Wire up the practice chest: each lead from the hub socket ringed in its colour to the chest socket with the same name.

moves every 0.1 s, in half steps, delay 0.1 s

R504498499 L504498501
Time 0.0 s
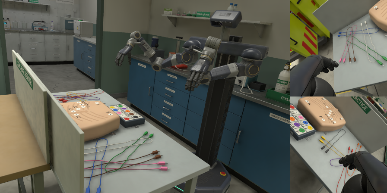C519 R471582676500600500437500422096t515488623i521606624m504606625r487607622l472604602e538584713 L568571523500600500563500578096t515512623i521394624m504394625r487393622l472396602e599572595

Lm500502500
Li498500500m500519499r500511501l500502501
R502498502 L502500500i496500500m500544485r500542494l502524507
Li495500500m501554462r502563467l506554496
Lm502540457r503549448l507560468
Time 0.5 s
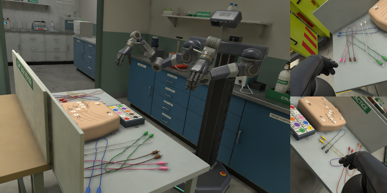C519 R471582676500600500437500422096t515488623i521606624m504606625r487607622l472604602e538584713 L568571523500600500563500578091t515512623i519394624m504418622r487411622l472403606e599572595

Li498500500m502516470r502522458l505537455
Lm501504488r501503481l501510466
Lm500501494l500500486
Lm500500495r500500498l500498495
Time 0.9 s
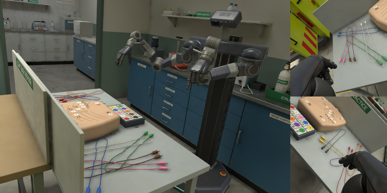C519 R471582676500600500437500422096t515488623i521606624m504606625r487607622l472604602e538583713 L568571523500600500563500578072t515512623i515395624m506456578r490461571l478462564e599572595

Rm500498500 Lm500500497r500499495l501499497
Ri498500500m500481499r500489501l500498501 Lr500499496
Ri496500500m500456485r500458494l502476507 Lr500500498l500500499
Ri495500500m502446462r502437467l506446496
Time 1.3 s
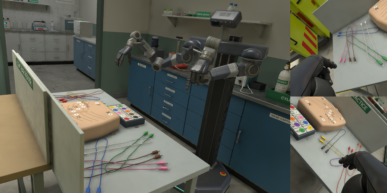C519 R471582676500600500437500422096t515488623i521606624m504600625r487604622l472604603e538583713 L568571523500600500563500578072t515512623i515394624m506456575r490460567l479461560e599572595

Rm502460457r503451448l507440468
Ri498500500m502484470l505463455
Rl501490466
Rm500499494l500500486
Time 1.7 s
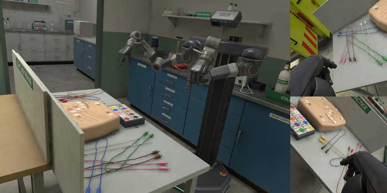C519 R471582676500600500437500422072t515488623i516605624m506544580r490540572l479538570e538583713 L568571523500600500563500578072t515512623i515394624m506456575r490460567l479461560e599572595

Rm500500496r500500495l500501494
Rm500500497 L504498499e505514483
Rr500500498 Le516538456
Rr500500499 Le523546441
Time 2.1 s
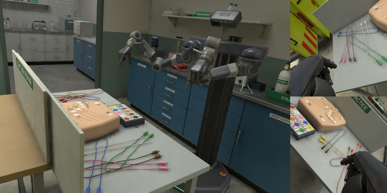C519 R471582676500600500437500422072t515488623i515606624m506544575r490540567l479539560e538583713 L568571523500600500563500578072t515512623i515394624m506456575r490460567l479461560e600576591

Le527542438
Le531536435
Le534530434
Le537524436
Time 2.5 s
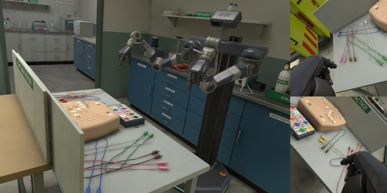C519 R471582676500600500437500422072t515488623i515606624m506544575r490540566l479539560e538583713 L568571523501600500563500578072t515512623i515394624m506456575r490460567l479461560e607584576

Le537516438
Le539512438
Le541506437
Le541498439
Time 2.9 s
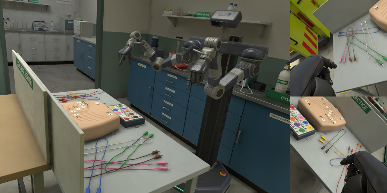C519 R471582676500600500437500422072t515488623i515606624m506544575r490540566l479539560e538584713 L568571523501600500563500578072t515512623i515394624m506456575r490460567l479461560e613586566

Le542494443
Le545490445
Le547484444
Le547478446
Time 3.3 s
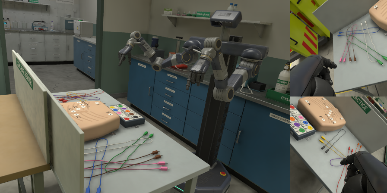C519 R471582676500600500437500422072t515488623i515606624m506544575r490540566l479539560e538583713 L568571523501600500563500578072t515512623i515394624m506456575r490460567l479461560e625585550

L502498502e547474448
Le548468450
Le548462454
Le549458458
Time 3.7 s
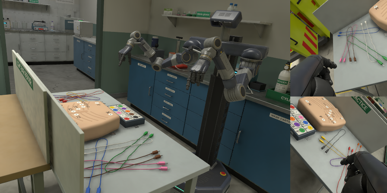C519 R471582676500600500437500422072t515488623i515606624m506544575r490540566l479539560e538584714 L568571523501600500563500578072t515512623i515394624m506456575r490460567l479461560e633580541

Rt500502500i500499500 Lt500498500i500501500e549450460
R508500490497498496500t500510501i500491501 L516500499501504504500t500490502i500509502e549474470
R512502477493494493500t500513501i500488501 L534502498504510509500t500487501i500512501e548508483
R519508460489488486500t500515501i500485501 L555506498507518515500t500486501i500515501e559540491
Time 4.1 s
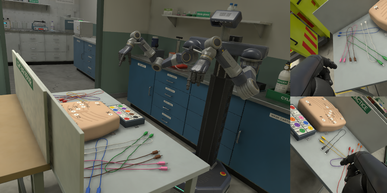C519 R472583674502600499438500422062t515494624i515599625m506544575r490540566l479539560e538584713 L569571523499600500565501576063t515506624i515400625m506456575r490460567l479461560e647573532

R525512447486484480500t500513500i500486500 L573508497507524517500t500489500i500512500e569562499
R531514429483482475500t500513500i500487500e483506473 L592510493510528521500t500489500i500512500e583570507
R537518416482480471500t500514500i500487500e485504476 L606514492512530522500t500488500i500512500e593574517
R541520407485480472500t500512500i500487500e485504476 L617516492512530520500t500489500i500512500
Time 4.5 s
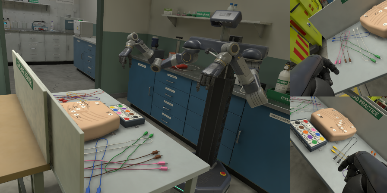C519 R477585663516598490446500416039t515509624i515583625m506544575r490540566l479539560e535585709 L583573522488599506575505565042t515492625i515416625m506456575r490460567l479461560e660583532

R543522402485480472500t500510500i500488500e485504476 L621516494512530518500t500490500i500512500e570568536
R542522400485482472500t500508500i500490500e484510466 L621516492513530516500t500491500i500511500e556558538
R543522402487482472500t500508500i500496500e483518452 L619516492515530515500t500491500i500505500
R541522403489482472500t500503500i500497500e481520443 L616518490517532515500t500500499i500503499
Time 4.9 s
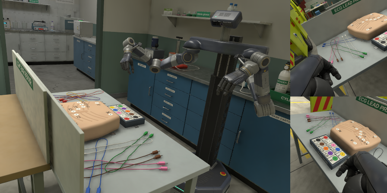C519 R486590641539591483460500408018t515523624i516568625m506544575r490540566l479539560e532586703 L608577521476595519587512548021t515479625i515431626m506457575r490460567l479461560e677598540

R539522407491480471500i500499500e481516441 L612518491517534515500t501485496i502517495m500500498r500499498l500500498e568510524
R534520420491482471500t501509497i501489497m500500498r500501499l500500499e483510444 L598514492517532513500t500496500i500502500m500500499r500500499l501500500e578494516
R529516436491484473500t500502500i500498500m500500499r500501500 L580512493516528511500t501484496i501512496m500500499r500500499l500500499e567484510
R521512451494488481500t501510498i501492498m500500498r500500498l500500498 L560508497514522508500t499505501i498493502e550484507
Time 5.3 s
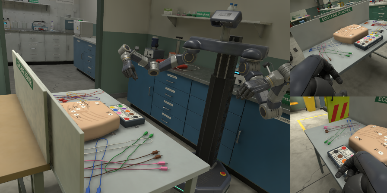C519 R496595619562576484475500403007t516531623i516560624m506544573r490540566l478539559e527590688 L633580519472588539595519526005t516469623i516440624m506456573r490460565l479461559e694601546

R514508467498492488500t499497501i499505501m500499500r500500499l501500500 L542504498509514504500t499505501m500500501r500500501l500500501e540484505
R509504482m500500501r500500501 L524502499e525488503
Rl500500501 Lt500502501
hold
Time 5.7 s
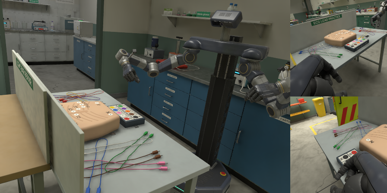C519 R499596613569571486480500402009t515530624i516564625m506543574r490540566l479539559e526590684 L641581518473585546596521519011t515472624i515436625m506456574r490460566l479461560e700599547

Li500499500
L500500502
hold
R502498502
L503498504
R503498504
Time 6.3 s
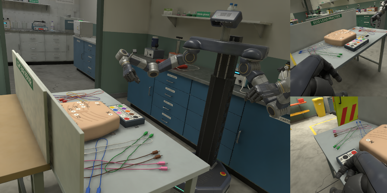C519 R499596613569571486480500402011t515529624i515565625m506544574r490540566l478539559e526590684 L641581518473585546596521519011t515472624i515435625m506456574r490460566l479461560e700599547

hold
hold
hold
B503501498
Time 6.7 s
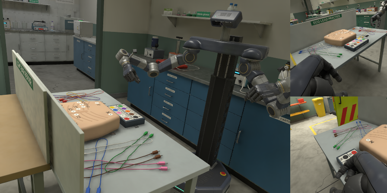C519 R499596613569571486480500402011t515529624i515565625m506544574r490540566l478539559e526590684 L641581519473585546596521519011t515472624i515435625m506456574r490460566l479461560e700599547

B508504493
R500500500500500498500 B516507487
R501500496 B524510480
R501500496500500500500 B532512475
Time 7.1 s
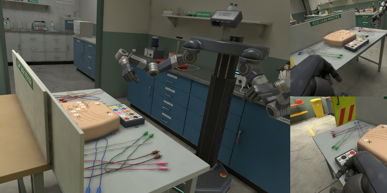C519 R497596613569571484477500403011t515529624i515565625m506544574r490540566l478539559e526590683 L636581514474585546596521516011t515472624i515435625m506456574r490460566l479461560e697599542

B539515469
B544517465
R500498500 B549519461
B553520457
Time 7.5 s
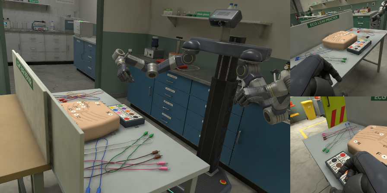C519 R486596608567571476466500406011t515529624i515565625m506544574r490540566l478539559e523591675 L613581495480585549598521505011t515472624i515435625m506456574r490460566l479461560e676599514

B556521454
B558522453
B560522453
B560522452
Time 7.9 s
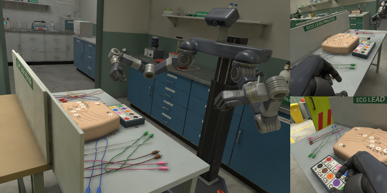C519 R474596606563571468455500411011t515529624i515565625m506544574r490540566l478539559e520590669 L586581477486585551598521493011t515472624i515435625m506456574r490460566l479461560e655599493

B559522453
B556521455
B553520457
B549519460
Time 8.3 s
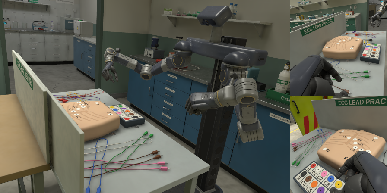C519 R458596605557571459441500419011t515529624i515565625m506544574r490540566l478539559e513591659 L549581460494585553595521477011t515472624i515435625m506456574r490460566l479461560e615599462

B544517464
B538515469
B532513475
B525510480
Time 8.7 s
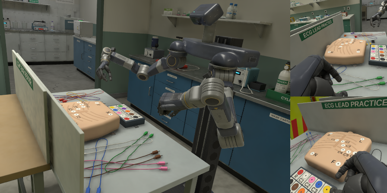C519 R449596606553571453434500425011t515529624i515565625m506544574r490540566l478539559e509591654 L525581453500585553593521468011t515472624i515435625m506456574r490460566l479461560e590599448

B517507486
B509504492
hold
hold
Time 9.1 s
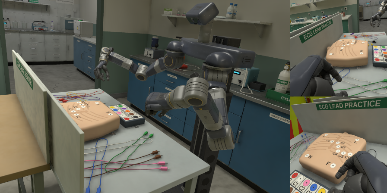C519 R446596606552571452431500427011t515529624i515565625m506544574r490540566l478539559e507591653 L518581451501585553592521465011t515472624i515435625m506456574r490460566l479461560e583599444

hold
hold
hold
hold
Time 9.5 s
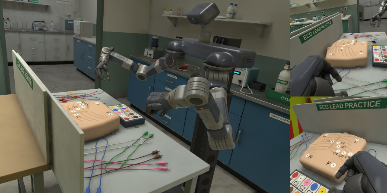C519 R446596606552571452432500427011t515529624i515565625m506544574r490540566l478539559e507591653 L518581452501585553592521466011t515472624i515435625m506456574r490460566l479461560e583599445

hold
hold
R494518503t500499500i499502500
R483540505
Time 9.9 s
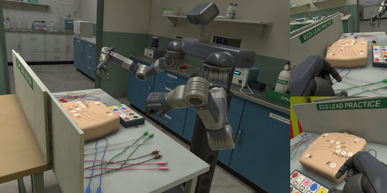C519 R446598606551571452431500427011t515528624i515565625m506544574r490540566l478539559e507591652 L518581451501585553592521466011t515472624i515435625m506456574r490460566l479461560e583599444

R471564508
R465582509t500499500
R465600507
R468610504
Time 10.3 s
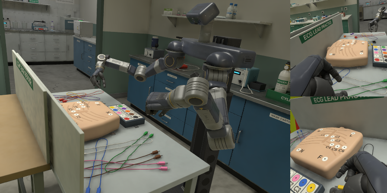C519 R438615608552570451432500427013t515527624i515566625m506544574r490540566l478539559e503592647 L518581451501585553592521466011t515472624i515435625m506456574r490460566l479461560e583599444

R480604500e478502472
R493588495e486504478
R503564493
R509542492
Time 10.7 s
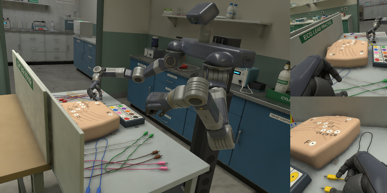C519 R435635607552570452432500427013t515527624i515566625m506544574r490540566l478539559e500593642 L518581451501585553592521466011t515472624i515435625m506456574r490460566l479461560e583599445

R506520497500500502500
hold
hold
hold
R511504494500498500500
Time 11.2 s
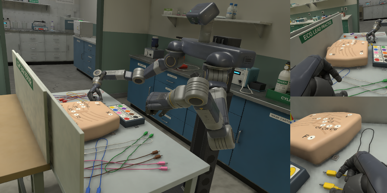C519 R436638607552571452432500427013t515527624i515566625m506544574r490540566l478539559e501594641 L518581451501585553592521466011t515472624i515435625m506456574r490460566l479461560e583599445

R520510488500494500500
R520516488500494500500
R516518489500496498500
R509518492
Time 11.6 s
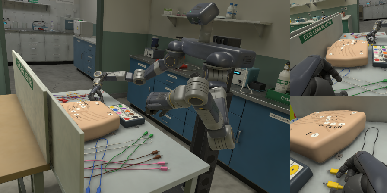C519 R439641605553571453434500425013t515527624i515566625m506544574r490540566l478539559e502597641 L518581451501585553592521466011t515472624i515435625m506456574r490460566l479461560e583599445

R504518497500498500500
hold
R504508501
Rt499504500i500498500r500500499
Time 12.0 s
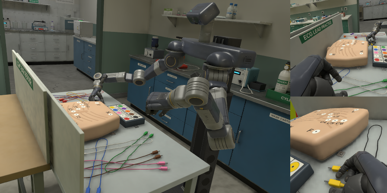C519 R439643604554570454435500424013t516527624i515566625m506544574r490540566l478539559e502597640 L518581451501585553592521466011t515472624i515435625m506456574r490460566l479461560e583599445

Rt499510498i501492498m500500497r500500497l501501498
R504506499t500515496i502486496
R502500500t499510497i501490497m500500497r500500497l501500497
R502492502t498501500i500499500m500500497r500500497l501500498
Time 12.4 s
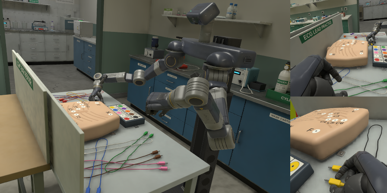C519 R440643604554570454435500424002t518535623i516559623m506544571r490540564l479540558e502597640 L518581451501585553592521466011t515472624i515435625m506456574r490460566l479461560e583599445

Rt498494502i499506502m500500497l500500498
R502498502r500501498
Rt499497501i499503501m500500501r500501500l500500501
Rt500504499i500496499m500500502r500500502
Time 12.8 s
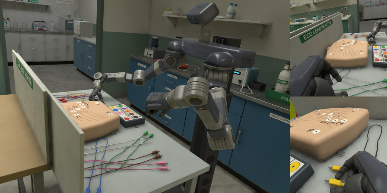C519 R440642604554570454435500424008t516531624i516564625m506544568r491541561l479540555e502597640 L518581451501585553592521466011t515472624i515435625m506456574r490460566l479461560e583599445

Rt500510497i501490497m500500501r499500501l500500501
Rt501516495i502485495m500500498r499501498l500501498
R502498500i502487496m500500497r500500497
Rt500506498i501493498m500500497r500500497
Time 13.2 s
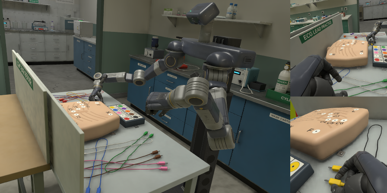C519 R440643604554570454435500424001t516536623i516559624m506544568r490541561l479540555e502597640 L518581451501585553592521466011t515472624i515435625m506456574r490460566l479461560e583599445

Rm500500497r500501497l500501498
Ri501494498m500500497r500501497l500501498
Rt501508498i501493498l500501498
Rm500501498r500501498l500500498
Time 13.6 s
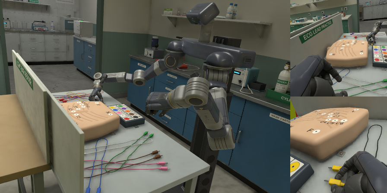C519 R440642604554570454435500424001t515535623i516559624m507544565r490542557l478542553e502597640 L518581451501585553592521466011t515472624i515435625m506456574r490460566l479461560e583599445

R500486502
R495466505
R495450505508502509500
R502440500518502521500e535508536
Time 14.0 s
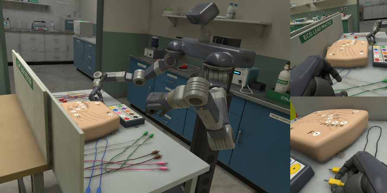C519 R438638605554571455435500424002t516536623i516559624m507545563r490543556l478541551e503597642 L518581451501585553592521466011t515472624i515435625m506456574r490460566l479461560e583599445

R511440496524502528500
R520444488529504533500
R527448479534504538500t501509497i501490497
R529450472536504540500t501512496i502488496
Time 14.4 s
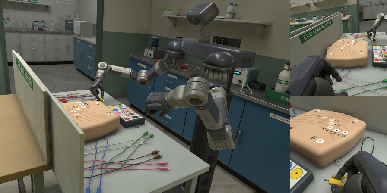C519 R440628604538587467433501426002t515536623i516559624m507545563r490543556l478541551e511599648 L518581451501585553592521466011t515472624i515435625m506456574r490460566l479461560e583599444

R538454466539504544500t502514495i503486495
R549460458543504547500t502518493i503483493e537512515
R558464450548504550500t502520492i503481492
R565470445553504553500t502521492i503479491
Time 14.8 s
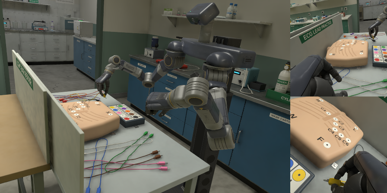C519 R446619598506600496430501428001t516536623i517559624m507545563r490543556l478541551e520603652 L518581451501585553592521466011t515472624i515435625m506456574r490460566l479461560e583599444

R561484446553504553500t503521492
R554498451550504552500
R544512461547504546500
R535528471542504539500e481508477
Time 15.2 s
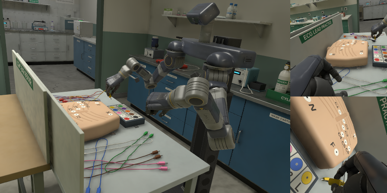C519 R459615587465586538427501431000t515537623i518558624m507545563r490543556l478541551e521606649 L518581451501585553592521466011t515472624i515435625m506456574r490460566l479461560e583599444

R525540481530504529500e491506485
R515542491
R506532499503500504500
R502514502t503518493i502481492
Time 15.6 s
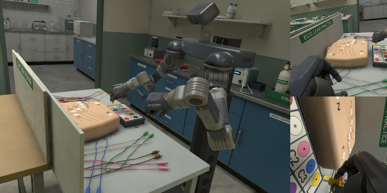C519 R463623583453571553426500433000t515537623i518558624m507545563r490543556l478541551e521608647 L518581451501585553592521466011t515472624i515435625m506456574r490460566l479461560e583599444

Rt502510497i500489496m500500499
R500500502t502507498i499491497
hold
Rt502509497i501492497
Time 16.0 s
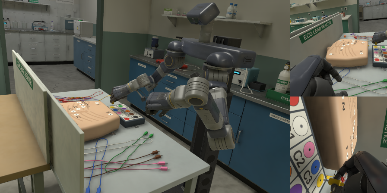C519 R463624583453571553426500433001t516535624i516559624m507545562r490543556l478541551e521608647 L518581451501585553592521466011t515472624i515435625m506456574r490460566l479461560e583599444

hold
R500500502505500503500
R500506502517500513500
R501512504520500519500
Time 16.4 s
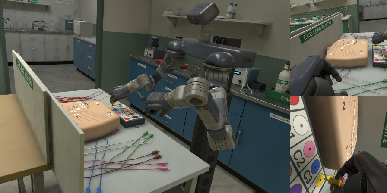C519 R463624583452570554426501433001t517536624i516559624m507545562r490543556l478541551e521608647 L518581451501585553592521466011t515472624i515435625m506456574r490460566l479461560e583599444

R502512502512500510500
R502510502
R502512502
R501512504
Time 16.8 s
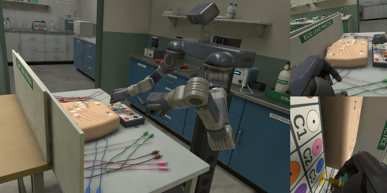C519 R462626584447560560426501433001t517536624i516559624m507545562r490543556l478541551e520608647 L518581451501585553592521466011t515472624i515435625m506456574r490460566l479461560e583599444

hold
hold
R502506502497500505500t501511496i502489496
R503510504493500507500t501515495i502485495m500500501
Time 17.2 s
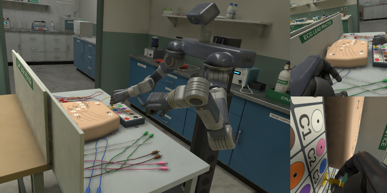C519 R463628584447560560426501433001t516536624i516559624m507545562r490543556l478541551e520607647 L518581451501585553592521466011t515472624i515435625m506456574r490460566l479461560e583599444

R503514504493500507500t502518493i503482493
R503516506493500507500t504520492i504479491
R503516506493500507500t504522491i504477490
R503518506493500505500t505523491i505475489
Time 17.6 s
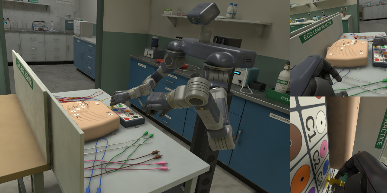C519 R463630584443560557426493433000t514537623i516559624m507545563r490543556l478541551e523607649 L518581451501585553592521466011t515472624i515435625m506456574r490460566l479461560e583599444

R503520506493500505500t505522491i503475488
R503522507495500505500t507521491
R501524508494500503500
R501524508494502501500t507522491i505475489
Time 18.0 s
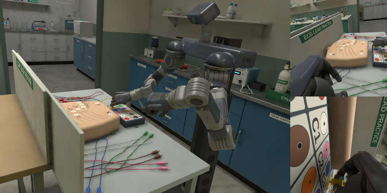C519 R463631584439558553427485433000t510538622i516559625m507545563r490543556l478541551e525606652 L518581451501585553592521466011t515472624i515435625m506456574r490460566l479461560e583599445

R501522508
R499520506500500498500
R499516506 L499498504
hold
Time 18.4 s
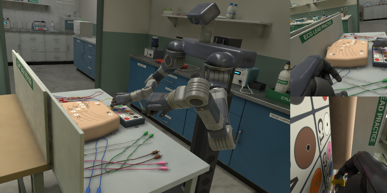C519 R463633584438559552427482434000t508539622i516560625m507545563r490543556l478541551e526606652 L518581451501585553592521466011t515472624i515435625m506456574r490460566l479461560e583599444

hold
R501506504t507516494i503481492
R500502502t502505498i501493498
R500500502t500499500i500501500
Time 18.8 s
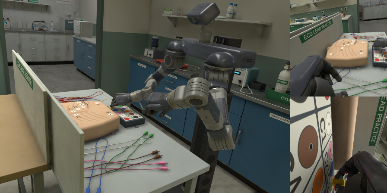C519 R463633584438559552427482434000t508539622i516560625m507545563r490543556l478541551e525606652 L518581451501585553592521466011t515472624i515435625m506456574r490460566l479461560e583599444

Rt500498500i500502500
R500498502t501497500i500503500
Ri500503500
Rt500498500
